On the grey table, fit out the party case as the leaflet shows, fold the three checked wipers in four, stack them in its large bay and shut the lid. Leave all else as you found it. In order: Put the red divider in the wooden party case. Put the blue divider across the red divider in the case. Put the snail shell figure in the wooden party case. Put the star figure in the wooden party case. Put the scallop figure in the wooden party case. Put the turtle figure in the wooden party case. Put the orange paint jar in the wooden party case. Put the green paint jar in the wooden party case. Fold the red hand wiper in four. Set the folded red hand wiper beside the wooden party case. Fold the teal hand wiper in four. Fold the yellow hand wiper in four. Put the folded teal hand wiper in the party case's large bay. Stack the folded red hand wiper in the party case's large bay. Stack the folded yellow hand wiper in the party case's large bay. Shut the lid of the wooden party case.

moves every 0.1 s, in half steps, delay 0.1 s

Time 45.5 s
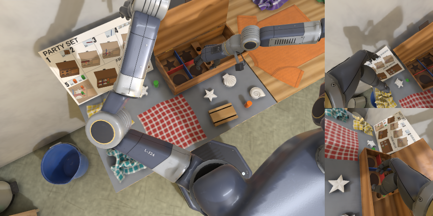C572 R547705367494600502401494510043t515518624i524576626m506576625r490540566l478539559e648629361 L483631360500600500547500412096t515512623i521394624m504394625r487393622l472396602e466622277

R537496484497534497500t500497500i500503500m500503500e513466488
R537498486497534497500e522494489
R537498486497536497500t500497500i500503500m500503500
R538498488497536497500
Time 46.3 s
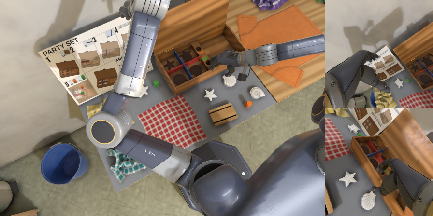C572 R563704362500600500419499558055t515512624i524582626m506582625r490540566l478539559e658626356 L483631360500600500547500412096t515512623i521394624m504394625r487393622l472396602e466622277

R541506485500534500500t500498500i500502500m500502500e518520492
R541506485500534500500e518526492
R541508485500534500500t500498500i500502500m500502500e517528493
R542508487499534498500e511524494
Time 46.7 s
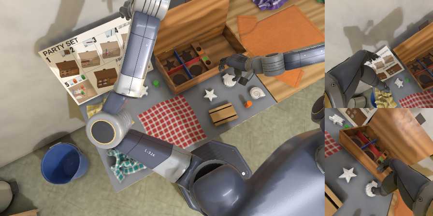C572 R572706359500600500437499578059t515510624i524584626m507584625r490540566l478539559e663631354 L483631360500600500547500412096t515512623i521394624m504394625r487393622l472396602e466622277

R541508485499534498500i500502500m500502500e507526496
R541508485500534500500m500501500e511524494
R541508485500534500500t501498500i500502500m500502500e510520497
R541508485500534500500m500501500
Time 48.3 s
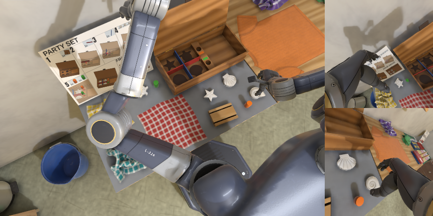C572 R609713348500600500535500594073t515503624i524591626m507591625r490540566l478539559e673652345 L483631360500600500547500412096t515512623i521394624m504394625r487393622l472396602e466622277

R522540491500512500500
R513540494
R507530496
R503516497
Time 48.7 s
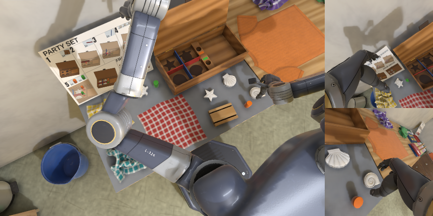C572 R613721346500600500543500590073t515503624i524591626m507591625r490540566l478539559e675656342 L483631360500600500547500412096t515512623i521394624m504394625r487393622l472396602e466622278

hold
hold
hold
R499506498
R499512498i500501500
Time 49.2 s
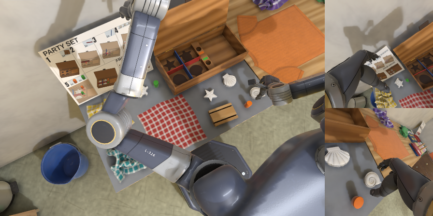C572 R613723346500600500543500590073t515503624i524591626m507591625r490540566l478539559e675656342 L483631360500600500547500412096t515512623i521394624m504394625r487393622l472396602e466622278

R499520498t500505500i500499500m500497500r500500499
R499526498t500501500i500498500m500498500r500501500
R499526498t500504500i500499500m500498500e491508505
R499522498t500499500i500501500r500500501
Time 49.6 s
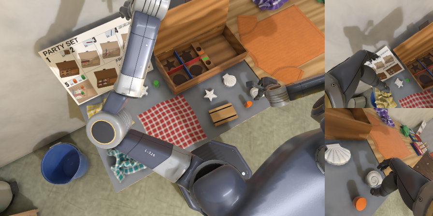C572 R613728346500600500543500590069t515505624i524590626m507589625r490540566l478539559e674658342 L483631360500600500547500412096t515512623i521394624m504394625r487393622l472396602e466622278

R499516498i500499500
R499510498
hold
hold
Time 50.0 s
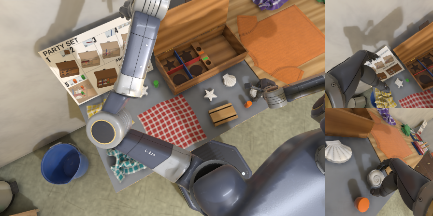C572 R613731347500600500543500590069t515505624i524589626m507589625r490540566l478539559e673659342 L483631360500600500547500412096t515512623i521394624m504394625r487393622l472396602e466622278

R501500497
hold
Rt500504500i500497500m500496500
Rt500505500i500496500m500495500
Ri500496500m500495500
Rt500504500i500496500m500495500
Rt500504500i500496500m500495500
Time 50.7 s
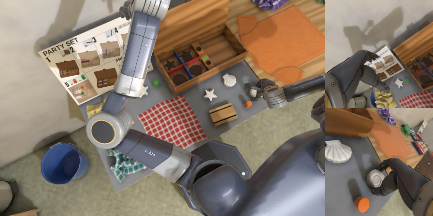C572 R613731346500600500543500590061t515509624i524585626m507585625r490540566l478539559e673659342 L483631360500600500547500412096t515512623i521394624m504394625r487393622l472396602e466622278

Rt500499500i500496500m499500500
Ri500499500m500501500
Rt500506500i500499500m500497500r500500499
Rt501513499i499496499m500494499r500500497l501501498
Rt501517499i499494500m500492499
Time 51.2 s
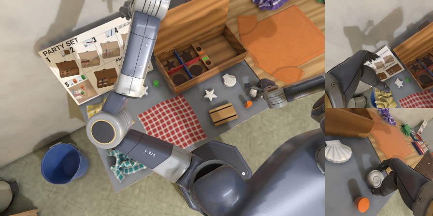C572 R613731346500600500543500590059t515509624i524583626m506583625r490540566l478539559e673659342 L483631360500600500547500412096t515512623i521394624m504394625r487393622l472396602e466622278

Rt501515499r500500497l501500497
Rt500515499i500492500m500491499r500500497l500500498
Rr500500497l500500498
Rr500500497l500500498
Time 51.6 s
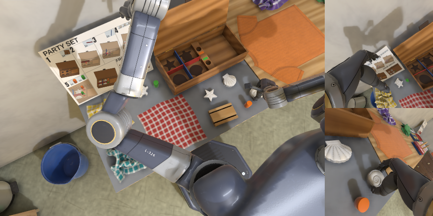C572 R613731346500600500543500590056t515511625i524582626m506582626r490540562l479540556e673659342 L483631360500600500547500412096t515512623i521394624m504394625r487393622l472396602e466622278

hold
R499496498r500500497l500501498
R499482498
R498464501m500492498r500501498l500501498
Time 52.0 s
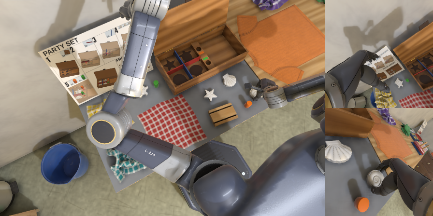C572 R613730346500600500543500590056t515511625i524582626m506582626r491540558l479540553e673659342 L483631360500600500547500412096t515512623i521394624m504394625r487393622l472396602e466622278

R492444502
R482434504e488488516
R463444508t501516498i499493499r499501499l500501499
R442460510e434514550
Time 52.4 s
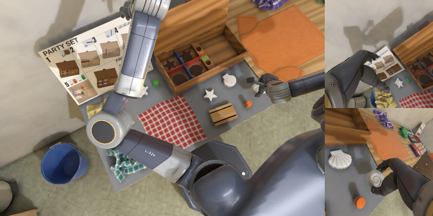C572 R610718347500600500543500590056t515511625i524582626m506582625r491541557l478541552e673657343 L483631360500600500547500412096t515512623i521394624m504394625r487393622l472396602e466622278

R430470512e411500564
R424474512r500501499l500500499e397480566
R422474512e395466559
R421474510e398456549
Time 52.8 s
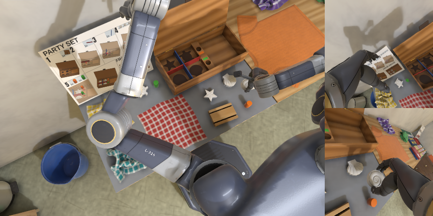C572 R592712351500600500543500590056t515511624i524582625m506582625r490542556l478542551e650655359 L483631361500600500547500412096t515512623i521394624m504394625r487393622l472396602e466622278

R421474510e403448539
R421476510e406444528
R422476512e411442518
R422478512e418436512
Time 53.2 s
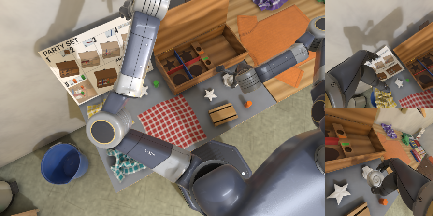C572 R577707353500600500543500590056t515511624i524582625m506582625r490542556l478542551e634646365 L483631360500600500547500412096t515512623i521394624m504394625r487393622l472396602e466622277

R420482513500498500500e417436503 Le501504502
R420488513500496500500e418444495
R420494511501494502500e425470490
R420498511501494502500e438492490
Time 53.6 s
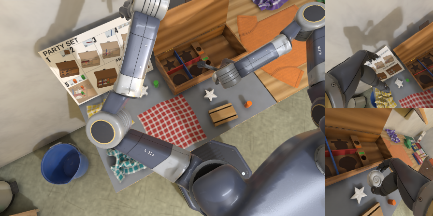C572 R559704356501600500541500591056t515511624i524582625m506582625r490542556l478542551e615633366 L483631360500600500547500412096t515512623i521394624m504394625r487393622l472396602e466622278

R421498510500494500500
R419498509500494500500
R420498511501494502500
R420500511501492502500e443502480
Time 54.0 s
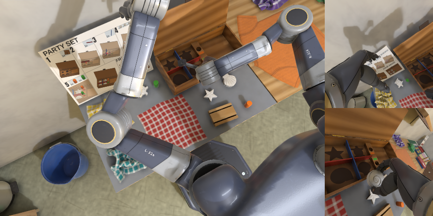C572 R541704358501600500537500593056t515511624i524582625m506582625r490542556l478542551e601633363 L483631360500600500547500412096t515512623i521394624m504394625r487393622l472396602e466623278

R421498510501492502500
R423500510503494501500
R437512507
R454524506501498502500
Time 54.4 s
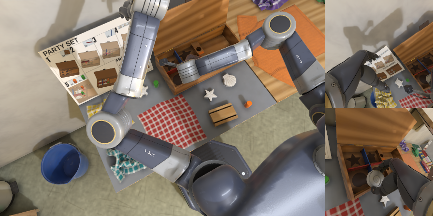C572 R524704361500600500533500594056t515511624i524582625m506582625r490542556l478542551e589634358 L483631360500600500547500412096t515512623i521394624m504394625r487393622l472396602e466623278

R473528507
R487524504
R496514501
R500502500
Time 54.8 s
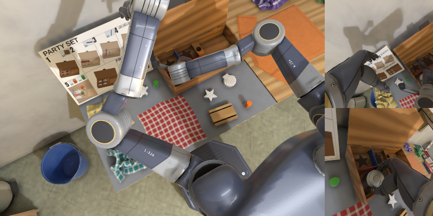C572 R518710362500600500532500595056t515511624i524582625m506582625r490542556l478542551e583639354 L482631360500600500547500412096t515512623i521394624m504394625r487393622l472396602e466623278

hold
hold
R504504499e497500499
R504512499500498500500e495502497
R502522499e492510496
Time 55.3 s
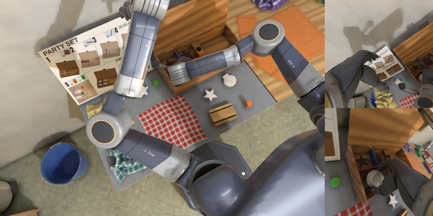C572 R518711362500600500532500595056t515511624i524582625m506582625r490542556l478542551e582639354 L483631360500600500547500412096t515512623i521394624m504394625r487393622l472396602e466622278

R502528499
R504530499
R504528499
R504526499
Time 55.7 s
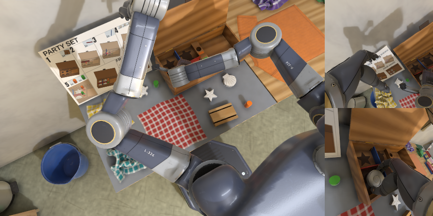C572 R518717362500600500532500595056t515511624i524582625m506582625r490542556l478542551e582643354 L482631360500600500547500412096t515512623i521394624m504394625r487393622l472396602e466623278

R502522499500498500500
R504518499
R504514501
hold
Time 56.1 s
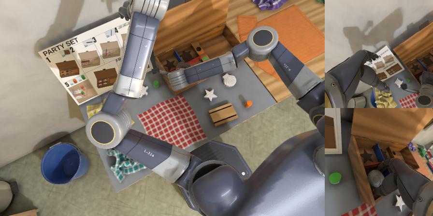C572 R517721362500600500530500595056t515510624i524582625m507582625r490542556l478542551e581645353 L482631360500600500547500412096t515512623i521394624m504394625r487393622l472396602e466623278

hold
R504500499t501512499i499495500m499494499r500501500
R501500497t500504500i500498500m500498500r500501500
R499500498t500499500i500501500m500501500r500499500
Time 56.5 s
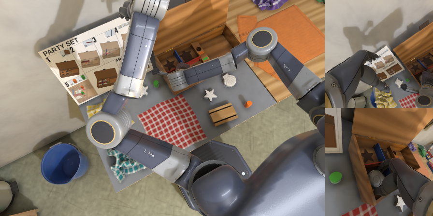C572 R517722362500600500530500595057t515510624i524582625m507582625r490543556l478542551e581645353 L482631360500600500547500412096t515512623i521394624m504394625r487393622l472396602e466623278

R501500497t500498500i500502500m500502500r500499500
Rt500497500i500503500m500503500
hold
hold
hold
Rm500502500
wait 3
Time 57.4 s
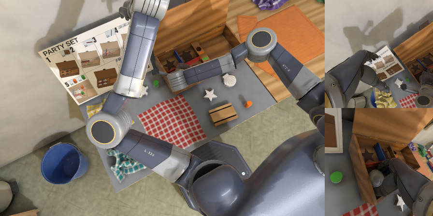C572 R517722361500600500531500595064t515506624i524585625m507585625r490542556l478542551e580645353 L482631360500600500547500412096t515512623i521394624m504394625r487393622l472396602e466623278

hold
R504498501
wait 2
R504484501
R504468501m500502500e503478503
R502452499e506468504
R501442497e501468504
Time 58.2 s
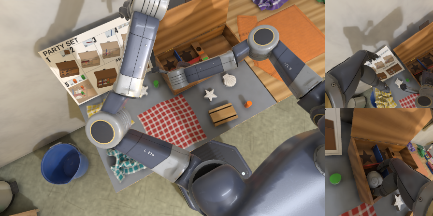C572 R517716362500600500531500595064t515506624i524585625m507587625r490542556l478542551e581641353 L483631360500600500547500412096t515512623i521394624m504394625r487393622l472396602e466622277

R501442497t500501500i500501500r500498502l500499501e504470505
R502448499m499500500r500499506l501498505
R502460499r500499505l501499504
R503474497l501499506
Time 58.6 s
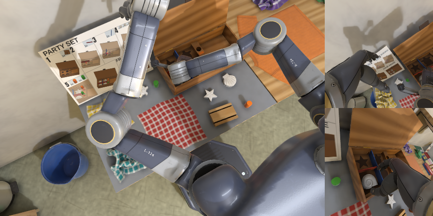C572 R517706362500600500531500595064t515507624i524586625m507587625r490540560l478540554e582636354 L483631360500600500547500412096t515512623i521394624m504394625r487393622l472396602e466622278

R504486499m500499500r500500502
Rr500500502l500499504
Rr500500502l500500502
Rr500500502
Rr500500502
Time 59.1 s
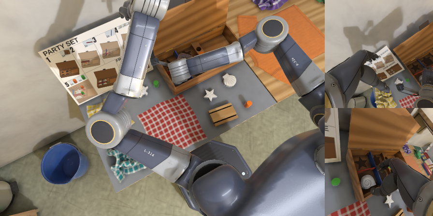C572 R517704362500600500531500595064t515507624i524586625m506586625r490540564l478539559e583635355 L482631360500600500547500412096t515512623i521394624m504394625r487393622l472396602e466622278

Rr500500502
R501500497
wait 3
Ri499501500m500499500
Rt500496501i497506501m499489498
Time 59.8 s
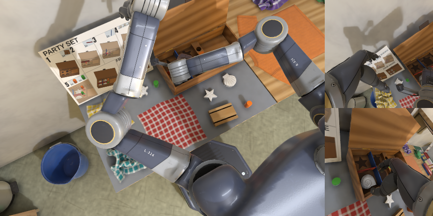C572 R517704362500600500531500595064t515507624i524586625m506586625r490540566l479539559e583635354 L482631360500600500547500412096t515512623i521394624m504394625r487393622l472396602e466622278

Rt500489500i495513500m499467479
Rt500484499i494516498m499461461
Rt500485498i494512497m500473459
Ri498507498m500492474
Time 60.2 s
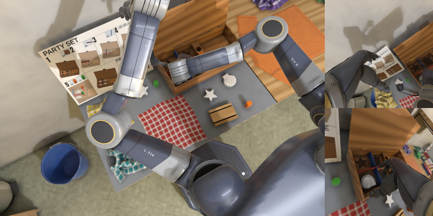C572 R517704362500600500531500595068t515491624i517603624m505545588r490540566l479539559e583635354 L483631360500600500547500412096t515512623i521394624m504394625r487393622l472396602e466622278

Ri498503499m501498490
Ri499501500m501499494
Rm501499496
hold
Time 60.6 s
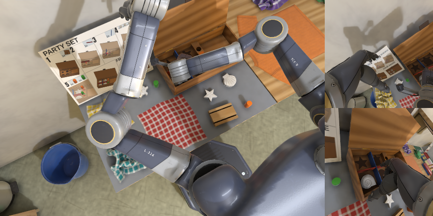C572 R517704362500600500531500595072t515487623i515606623m506543576r490540566l479539559e583635354 L483631360500600500547500412096t515512623i521394624m504394625r487393622l472396602e466622278

hold
R513498494t500502501i500498501
R525498488t500504502i499495502
R538500482t500505501i500496501
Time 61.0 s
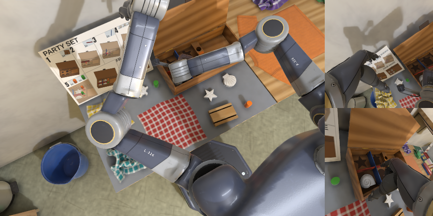C572 R519704361500600500531500595071t515488623i515605624m506543575r490540566l479539559e583635355 L482631360500600500547500412096t515512623i521394624m504394625r487393622l472396602e466622278

R550500478t500505501i500496501
R555500476t500506501i500495501e530494516
R553500477i500494500e530490514
R553500477i500495500
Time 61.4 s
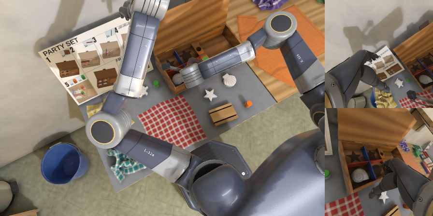C572 R529704356500600500531500595061t515495624i515598626m506543575r490540566l479539559e589634358 L483631360500600500547500412096t515512623i521394624m504394625r487393622l472396602e466622278

R553502477t500505500i500497500
R552504477t500507500i500495500
R551508475
R549514476500498500500t500490499i500496500
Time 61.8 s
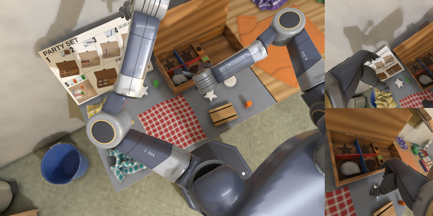C572 R540705351500600500531500595050t515502625i515591626m506543575r490540566l479539559e596634361 L483631360500600500547500412096t515512623i521394624m504394625r487393622l472396602e466623278

R547520477500496500500t500489499i500493500e524506509
R543526476499494498500t500502499i500499500e516508505
R539532477499494498500t500513500i500496500m500500498r500500499l500500499e514514506
R532538481500494500500t500504500i500496500m500500499r499500500l501500500e509518503
